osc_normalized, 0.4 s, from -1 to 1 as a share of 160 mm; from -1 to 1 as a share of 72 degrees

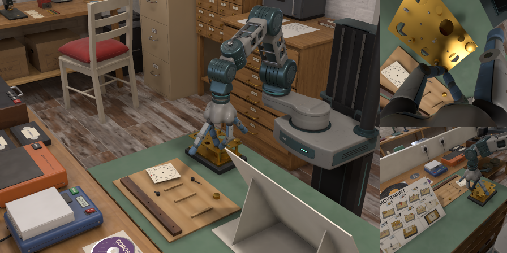R 472 -17 926, 1 0 -100, -10 99 0, 3, tips 0 -10 157, 118 0 144, 0 11 157, -117 0 144. Base. Camera 1292 1094 1725, -47 -75 -47, -84 54 -1

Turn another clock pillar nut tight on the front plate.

[-0.002, 0.001, -0.007, 0.002, 0.001, -0.643, 0.99, 0.000, 0.000, 0.000, 0.016, 0.000, -0.009, 0.000, 0.000, 0.000, -0.007, 0.000, 0.003, 0.000, 0.000, 0.000]
